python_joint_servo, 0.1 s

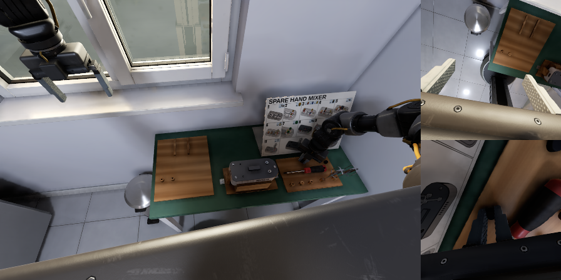R joints 65 56 -120 72 -38 0 -18, 423 -537 23, 0 0 -100, -78 -62 0, 13. L joints 127 29 -119 100 -75 29 157, 532 252 481, 0 0 -100, 0 -100 0, 110. Torso joints 898. Base. Camera 120 -13 801, 54 -10 -84, -18 -98 0
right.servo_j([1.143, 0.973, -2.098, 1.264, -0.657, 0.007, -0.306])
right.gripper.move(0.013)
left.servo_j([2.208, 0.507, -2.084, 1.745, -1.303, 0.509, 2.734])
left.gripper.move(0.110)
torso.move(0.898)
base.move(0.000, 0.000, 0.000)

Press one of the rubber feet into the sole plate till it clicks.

right.gripper.move(0.000)
